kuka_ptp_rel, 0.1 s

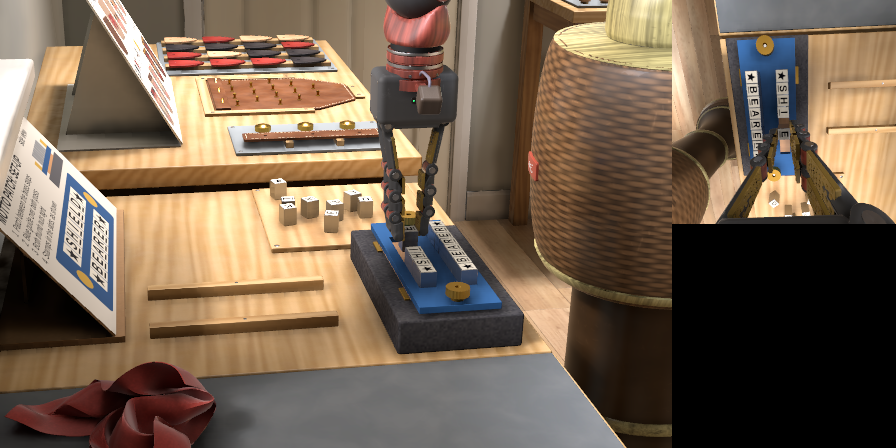R joints -40 18 39 97 0 25 121, 410 324 87, 0 0 -100, 99 16 0, 18. Torso joints 261. Camera 527 1555 555, -2 -93 -36, -100 2 1

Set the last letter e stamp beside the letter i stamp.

PTP_REL {A1 0.01, A2 0.22, A3 0.12, A4 -0.10, A5 0.02, A6 -0.25, A7 -0.03}
GRIP(12.6)
